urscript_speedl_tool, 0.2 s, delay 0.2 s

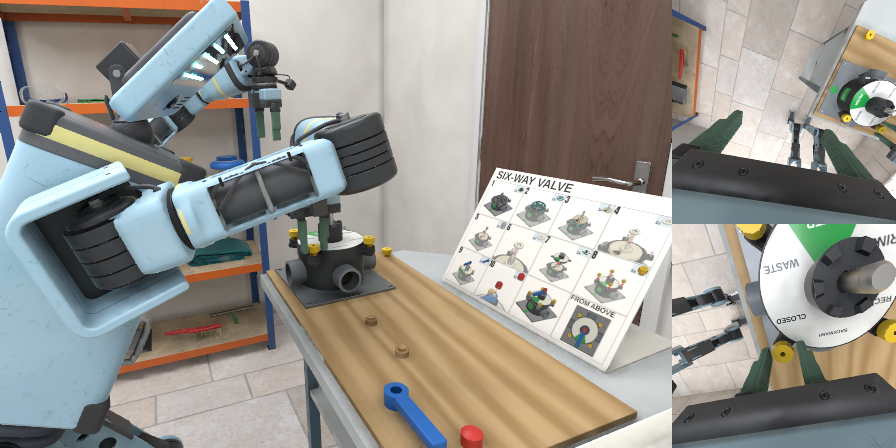R -57 310 911, -1 100 1, 91 0 42, 35. L -190 96 1249, 0 100 0, 48 0 -88, 110. Base. Camera 442, -1 28 96, 100 3 0

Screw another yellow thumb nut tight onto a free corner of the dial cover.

speedl(in_tool([0.000, -0.002, -0.001, -0.04, -0.01, -2.02]), a=5) # right
rq_move(174) # right
speedl(in_tool([0.000, 0.000, 0.000, 0.00, 0.00, 0.00]), a=5) # left
rq_move(0) # left
set_base([0.000, 0.000, 0.00])
